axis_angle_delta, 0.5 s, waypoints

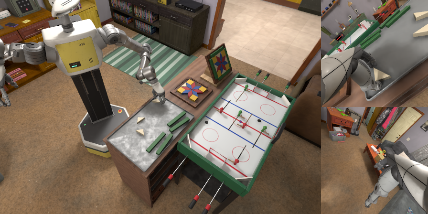R 376 -368 437, -1 0 -100, 91 -42 0, 104, tips 9 -10 133, 25 112 135, 7 113 135, -11 113 131. L 421 419 25, 1 0 -100, -96 -28 -1, 55, tips 13 -15 134, 26 -86 135, 7 -87 135, -11 -44 71. Base. Camera 1293 -21 1129, -56 30 -77, 46 89 0

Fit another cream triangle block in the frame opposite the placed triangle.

right position: 0.0 0.0 0.0
left position: 0.0 0.0 -0.1; gripper: 3.6; thumb: 0.2 -1.1 0.0; index: 0.0 1.1 0.0; middle: 0.0 1.1 0.0; ring: 0.0 0.0 0.0
base: 0.0 0.0 0.0
